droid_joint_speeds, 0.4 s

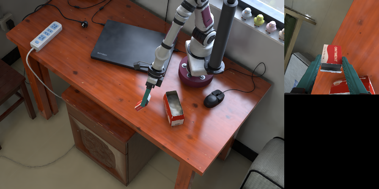R joints -34 11 142 -119 -6 1, 276 207 126, 31 30 -90, -34 -85 -40, 49. Camera 439 1231 1744, -8 -54 -84, -99 11 2

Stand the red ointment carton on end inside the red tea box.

[0.31, -0.05, -0.34, -0.18, -1.45, 0.51, 0.43]
